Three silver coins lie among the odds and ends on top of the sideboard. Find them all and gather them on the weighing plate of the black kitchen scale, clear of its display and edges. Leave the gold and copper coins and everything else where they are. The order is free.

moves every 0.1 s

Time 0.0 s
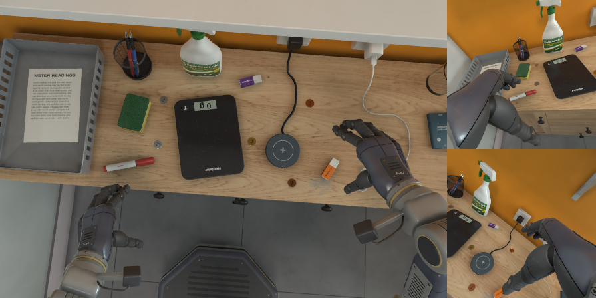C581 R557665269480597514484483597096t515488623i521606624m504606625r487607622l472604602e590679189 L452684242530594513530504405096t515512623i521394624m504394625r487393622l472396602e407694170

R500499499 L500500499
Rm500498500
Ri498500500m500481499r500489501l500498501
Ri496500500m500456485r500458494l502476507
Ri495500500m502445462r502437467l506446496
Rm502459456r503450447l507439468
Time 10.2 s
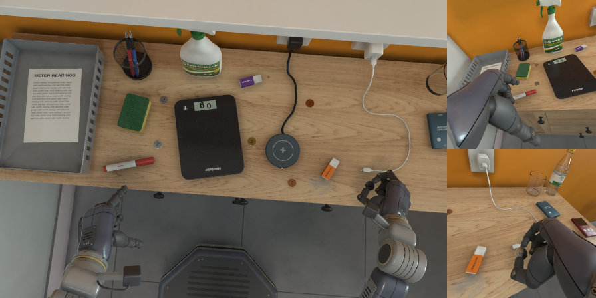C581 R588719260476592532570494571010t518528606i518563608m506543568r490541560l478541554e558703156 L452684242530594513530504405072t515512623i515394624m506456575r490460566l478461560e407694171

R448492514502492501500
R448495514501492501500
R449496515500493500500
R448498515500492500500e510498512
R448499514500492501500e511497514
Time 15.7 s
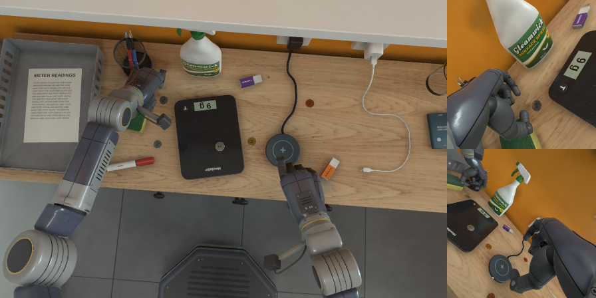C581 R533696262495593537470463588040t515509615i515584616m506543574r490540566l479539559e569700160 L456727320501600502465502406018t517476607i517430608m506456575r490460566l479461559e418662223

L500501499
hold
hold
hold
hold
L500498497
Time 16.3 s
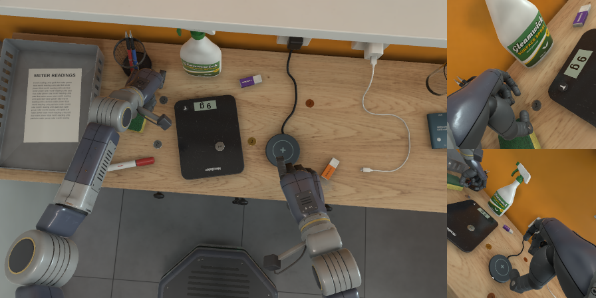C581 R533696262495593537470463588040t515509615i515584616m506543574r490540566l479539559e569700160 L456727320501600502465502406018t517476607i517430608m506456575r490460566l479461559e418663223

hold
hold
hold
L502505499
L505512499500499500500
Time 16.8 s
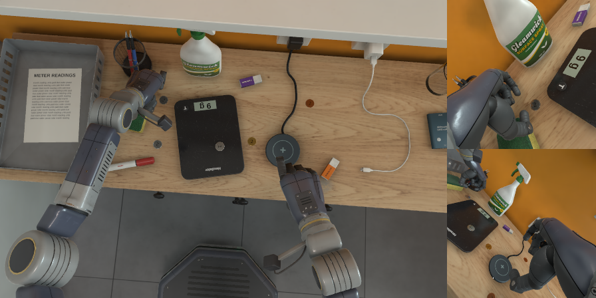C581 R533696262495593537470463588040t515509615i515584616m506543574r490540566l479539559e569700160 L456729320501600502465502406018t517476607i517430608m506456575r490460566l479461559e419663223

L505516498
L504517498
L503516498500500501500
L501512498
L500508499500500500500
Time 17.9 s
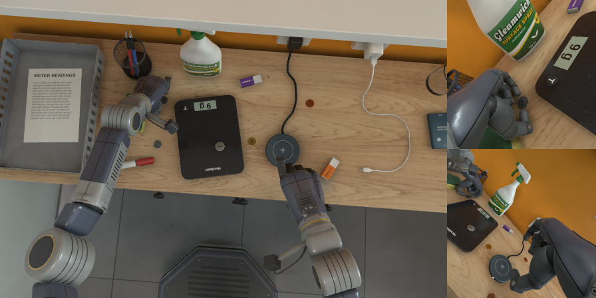C581 R533696262495593537470463588040t515509615i515584616m506543574r490540566l479539559e569700160 L457738320500600501466501406015t517474606i517432607m506456575r490460566l479461559e425666223

L500502499i501505500
Li501505500
L500502498
L500502498t500498501i500504501
L500503498t500501500i500501500r500500499
Lt500499499i500502499m500500497r500500497l500500499
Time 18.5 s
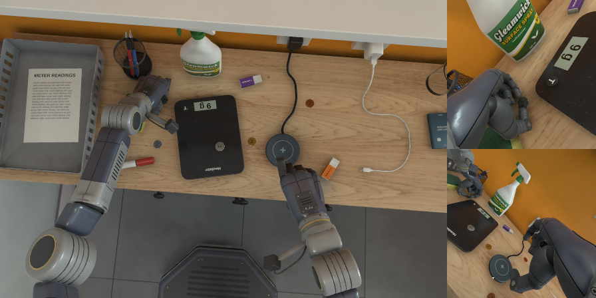C581 R533696262495593537470463588040t515509615i515584616m506543574r490540566l479539559e569700160 L458738320500600502466502406010t517472606i518437608m506456575r490460566l479461559e426666223

Lt500498499i500502499l500500497
Lt500497499i500504499m500500497r500500497
Lm500500497r500500497l501500497
Lm500500497r500500497
Lm500500497r500500497l501499498
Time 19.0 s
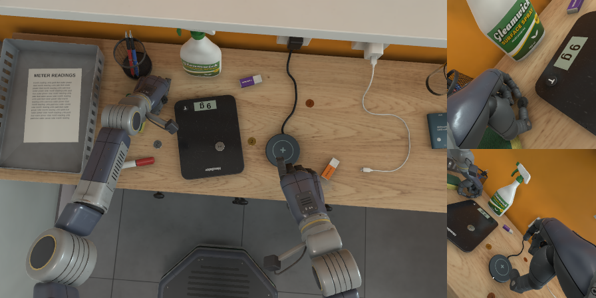C581 R533696262495593537470463588040t515509615i515584616m506543574r490540566l479539559e569700160 L458738320500600502465502406010t517471606i518437607m506456570r490460561l479461555e426666223

L500499499
L500496499m500500497r500499498l500499498
L500491498
L501482496503499500500
L502476494507499499500m500499498r500499499l500499499
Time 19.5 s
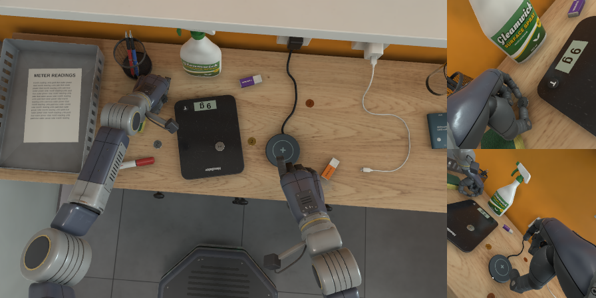C581 R533696262495593537470463588040t515509615i515584616m506543574r490540566l479539559e569700160 L458735320500600503466503406009t517471606i518437608m506456566r490459559l479460553e422666222

L505472491512498498500
L509471487515498498500
L516471480516498497500i501505498r499499499
L524474474514497496500
L531480469508496496500
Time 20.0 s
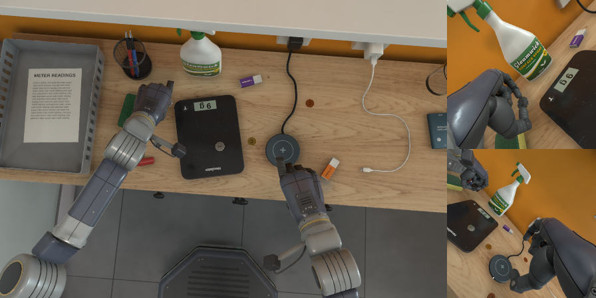C581 R533696262495593537470463588040t515509615i515584616m506543574r490540566l479539559e569700160 L465720312504596528471528409010t517471606i518437608m506455564r490458558l479459552e409675209

L534487466502495496500
L534496466497495497500e513516490
L534504468494496498500e514510498
L530511472490497500500
L525516477485497503500
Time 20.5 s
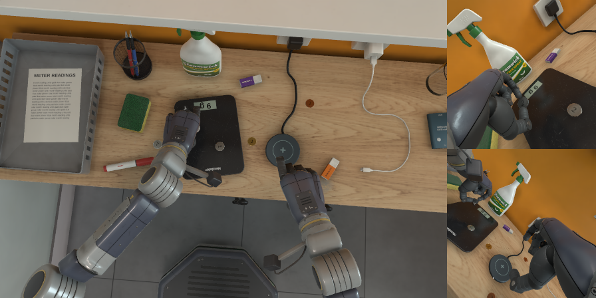C581 R533696262495593537470463588040t515509615i515584616m506543574r490540566l479539559e569700160 L483719295507597523480523405010t517471606i518437608m506455564r490458558l478459552e416683204

L518519484484498504500
L513522490486498504500
L508521493491499503500
L504518495496500501500
L501514497
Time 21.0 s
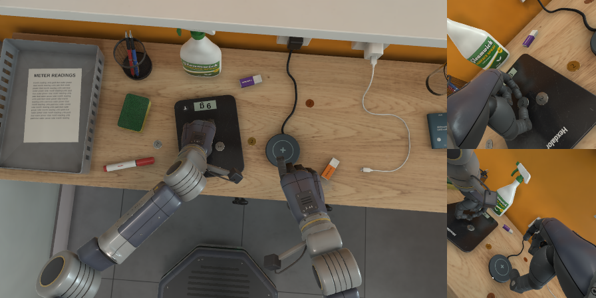C581 R533696262495593537470463588040t515509615i515584616m506543574r490540566l479539559e569700160 L489731289500600502482502402010t517471606i518437608m506455564r490458558l478459552e423682210

L500510499500500500500
L500505499
hold
hold
hold
Lt500499499i500502499
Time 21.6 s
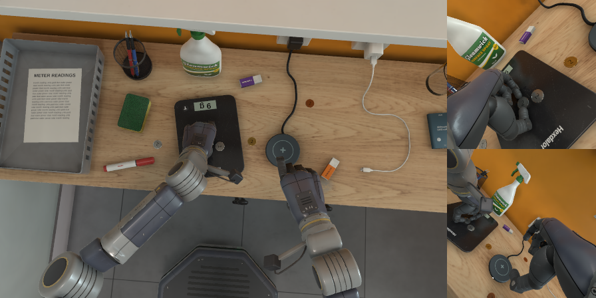C581 R533696262495593537471463588040t515509615i515584616m506543574r490540566l479539559e569700160 L489733288500600502482502402010t517471606i518437608m506455564r490458558l478459552e424682210

L500500499t501500500i500501500
Lt500502500i500498500
Lt500503501i500497500
Lt499505501i499494500m500500501r500500501l500500501
Lt499503500m500501504r500501502
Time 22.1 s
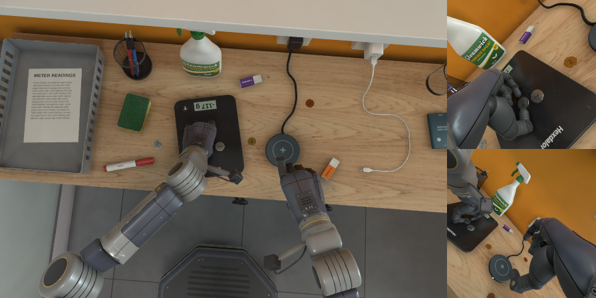C581 R533696262495593537470463588040t515509615i515584616m506543574r490540566l479539559e569700160 L489734288500600502482502402016t517474607i517432608m506455565r490458558l478459553e424683209

Lt499503500l500501502
Lr500500502
L499500500r500500501
Lr500500501
Lt500499500l501500501
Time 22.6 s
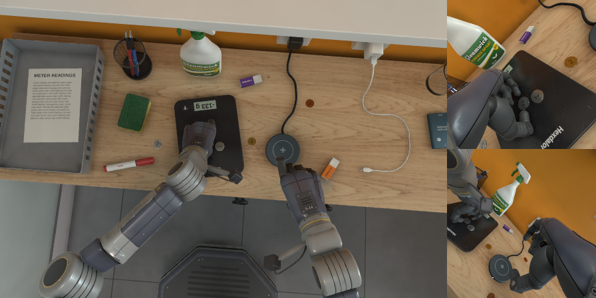C581 R533696262495593537470463588040t515509615i515584616m506543574r490540566l479539559e569700160 L489734289500600502482502402018t517476607i517431608m506456568r490459560l478459554e424682210

hold
Li500499500
hold
L499497499
L499490499500499500500t500500499e498495504
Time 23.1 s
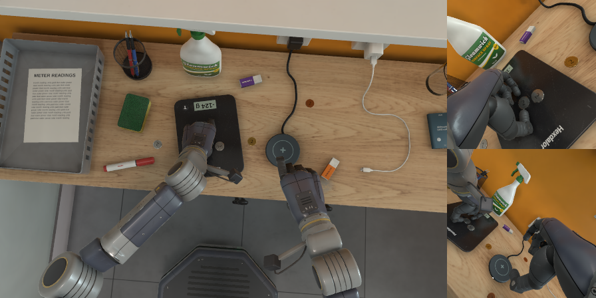C581 R533696262495593537470463588040t515509615i515584616m506543574r490540566l479539559e569700160 L489733288500600502482502402017t517475607i517430608m506456568r490459561l479459555e424682210

L497481499503497499500m500500502r500500501l500501501e494497501
L492475497508495497500m500500504r500500502l500501503e490503492
L484474496511492496500t500500501i500501500m500500504r500501503l500501503
L474475496512489495500t500500501m500500503r500501503
L464481496509486496500m500500502r500500502l501500502
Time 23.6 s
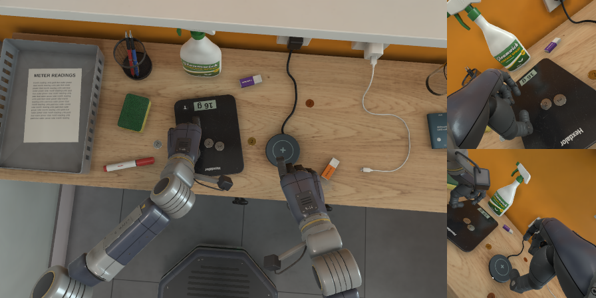C581 R533696262495593537470463588040t515509615i515584616m506543574r490540566l479539559e569700160 L480720288505598518498519402017t517476607i517431608m506456573r490460564l478461558e418686203

L455489497504483498500r500500502
L453497499498482499500e492505487
L455505500493484501500m500500501e492499497
L463513500489487502500e496495504
L472521500486490502500e500493510
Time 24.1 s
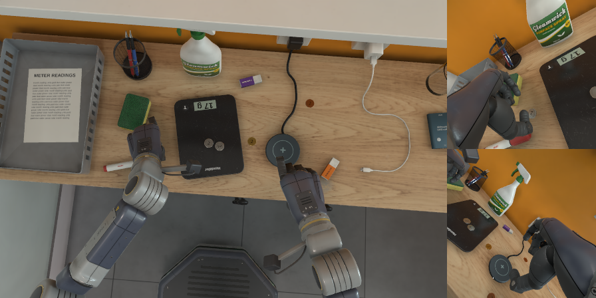C581 R533696262495593537470463588040t515509615i515584616m506543574r490540566l479539559e569700160 L457723288500600509526509404017t517475607i517431608m506456574r490460566l479461559e414688196

L482523500489493501500e501495510
L491520500
L498513499499499500500
hold
L500500499
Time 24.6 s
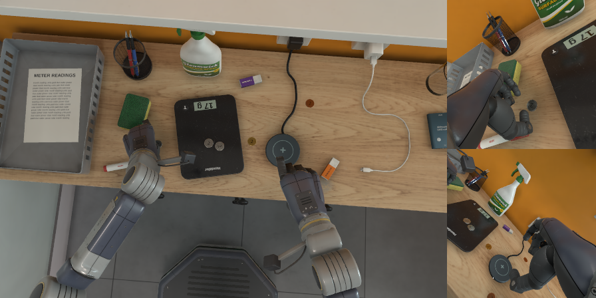C581 R533696262495593537470463588040t515509615i515584616m506543574r490540566l479539559e569700160 L453730287500600502531502405017t517475607i517431608m506456574r490460566l479461559e415688198

hold
hold
L501504500
L502509500
L502512499500500501500
L502513499
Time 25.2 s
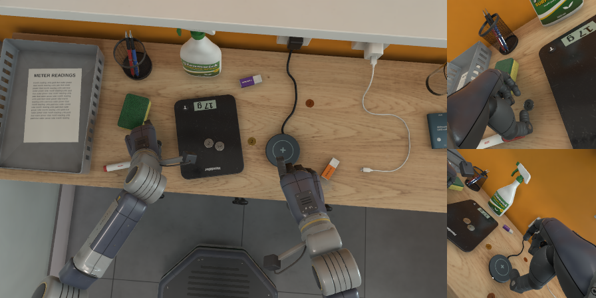C581 R533696262495593537470463588040t515509615i515584616m506543574r490540566l479539559e569700160 L454734288499600501531502405017t517475607i517431608m506456574r490460566l479461559e416688197

L501511500
L500509500
L500506499
L500504499
hold
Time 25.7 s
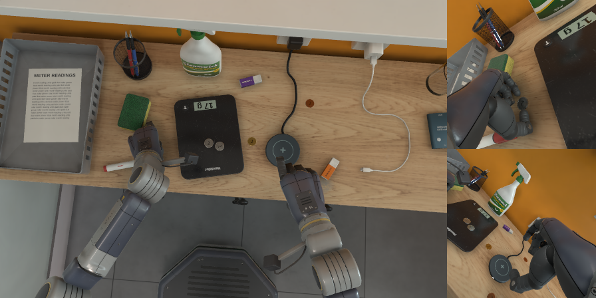C581 R533696262495593537470463588040t515509615i515584616m506543574r490540566l479539559e569700160 L454738288499600502531502405017t517475606i517431608m506456574r490460566l479461559e417689197

hold
Li500499500
hold
Lt501496500i501504500
Lt501495500
Li500505500
L500502499i500505500
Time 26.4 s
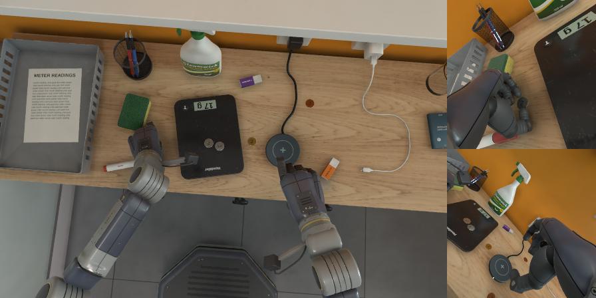C581 R533696262495593537470463588040t515509615i515584616m506543574r490540566l479539559e569700160 L454738288499600502531502405011t517472606i518435607m506456574r490460566l479461559e417689197

hold
Lt500500501i500502501
Lt500501500i500501500m500500499
L500503498t500498499i500503499m500500497r500500497l500500497
hold
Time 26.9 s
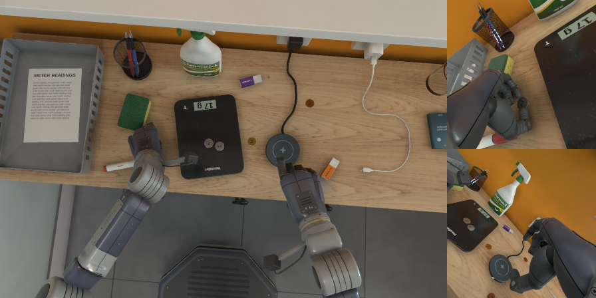C581 R533696262495593537470463588040t515509615i515584616m506543574r490540566l479539559e569700160 L454738288499600502531502405010t517471606i518437607m506456572r490460564l479461558e417689197

Lt501497499i501504499m500500497r500500497
Lm500500497r500500497l501500498
hold
Lm500500497r500500497l501499498
L500499499500500500500
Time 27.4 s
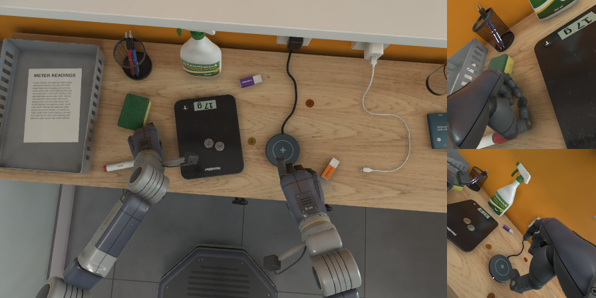C581 R533696262495593537470463588040t515509615i515584616m506543574r490540566l479539559e569700160 L454738288499600502531502405010t518471606i518436608m506456568r490460560l479460555e417689197

L500496499m500500497r500499498l500500498
L500491498500502500500
L502482498503504500500t499498499i500505498m500499497r500499498l500499498
L504476498506506500500
L509472498509509499500
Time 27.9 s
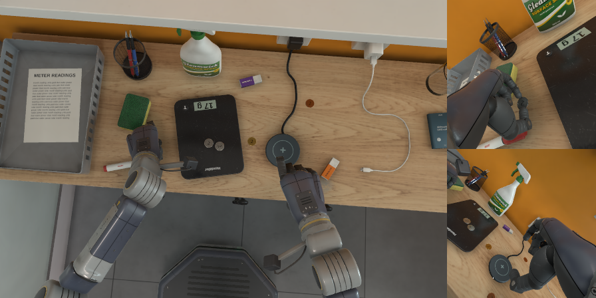C581 R533696262495593537470463588040t515509615i515584616m506543574r490540566l479539559e569700160 L456730288500600508524508403010t518471607i518437608m506455564r490459558l479459552e415689195

L516470499509512499500i501505498r499499499e493499496
L526475501506514500500e495493507
L534483504503516501500e500490517
L539495504499517501500e505489522
L537505504496515502500e508488524
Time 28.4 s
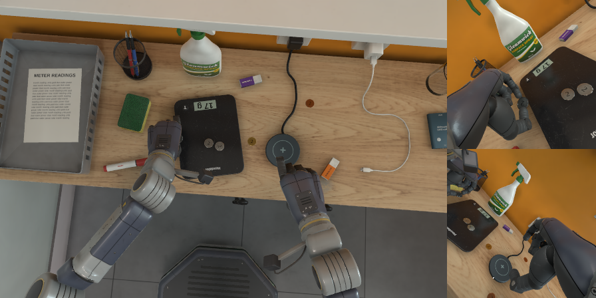C581 R533696262495593537470463588040t515509615i515584616m506543574r490540566l479539559e570700160 L472722290502599513495513401010t517471607i518437608m506455564r490458557l478459552e414686199

L529512503494512502500e510487523
L521517502492509502500
L513519502493507501500
L507518501495504501500
L503513500
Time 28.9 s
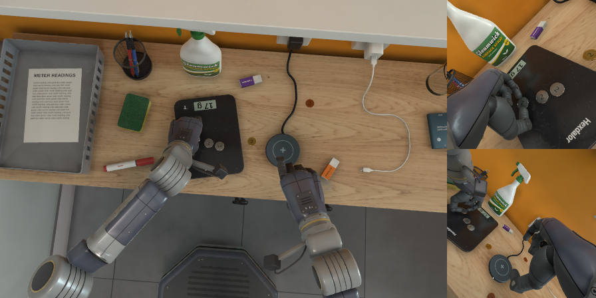C581 R533696262495593537470463588040t515509615i515584616m506543574r490540566l479539559e569700160 L481731291500600501482501402010t517471607i518437608m506455564r490458557l478459552e419681208

L501509499499501500500
L500505498
hold
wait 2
L499500500t500499499i500502499
Lt501500500i500501500
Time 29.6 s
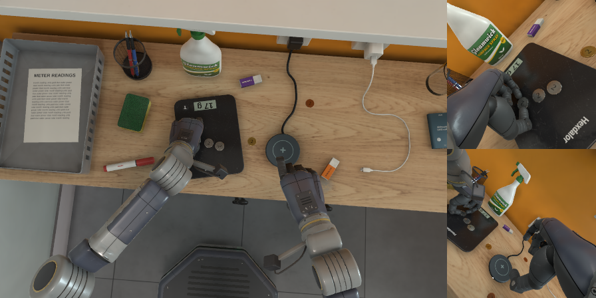C581 R533696262495593537470463588040t515509615i515584616m506543574r490540566l479539559e569700160 L481733291500600501481501402010t517471607i518437608m506455564r490458557l478459552e420682208

L500500499t500502500i500498500
Lt500503501i500497500
Lt499505500i499494500m500500501r500500501l500500501
hold
hold
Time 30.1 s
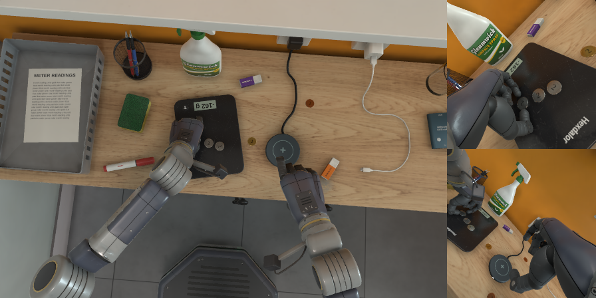C581 R533696262495593537470463588040t515509615i515584616m506543574r490540566l479539559e569700160 L481733291500600501481501402017t517475607i517432608m506455565r490458558l478459553e420682208

L499494499501500500500t499505500i499494500m500501503r500500502l501501502
L499488498t498512504i498484505m500501505r500501505l501502503
L499481496503500499500t497514509i498487508m500500506l500500503
L499476494505500499500t498510508i499491507m500500506r500501505l500500503
L497472489507500498500l500500502e488504490
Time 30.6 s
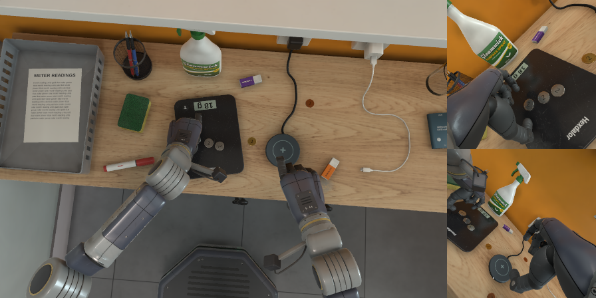C581 R533696262495593537470463588040t515509615i515584616m506543574r490540566l479539559e569700160 L481726290501600505481505402039t514490615i515416616m506456572r490459563l478460556e418682207

L495469484510500497500t500501501e485507482
L493467477512500496500r500500501l500500501
L492467470514500496500t501500500m500500501r500500501
L490469465515500496500l501500501
L490472463515500496500e497522445
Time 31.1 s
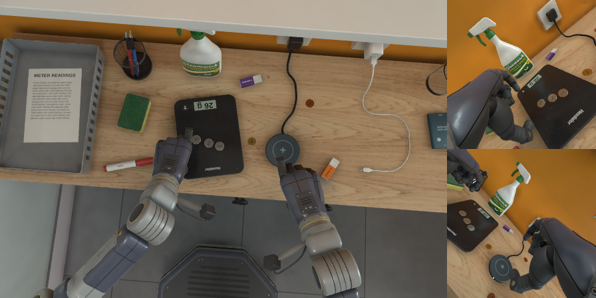C581 R533696262495593537470463588040t515509615i515584616m506543574r490540566l479539559e569700160 L477709277508595529483530406040t515491616i515415617m506456574r490460566l478460558e411691188

L490476465512500496500e501517448
L491481469509500497500l500501501e502512456
L494486475505500499500e500506470
L496491482e497501484
L498497490e497499493
